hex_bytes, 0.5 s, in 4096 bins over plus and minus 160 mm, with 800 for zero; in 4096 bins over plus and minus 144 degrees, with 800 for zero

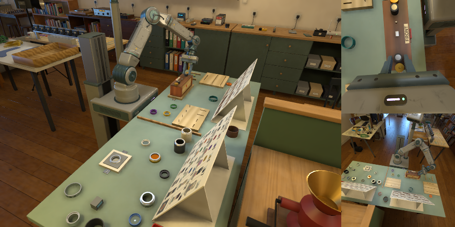R 124 568 1413, -20 89 -42, -91 0 42, 32. Base. Camera 680, 1 54 84, 100 -2 0

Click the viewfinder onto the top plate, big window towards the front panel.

9737DB76E7FC7FA806B63800800800
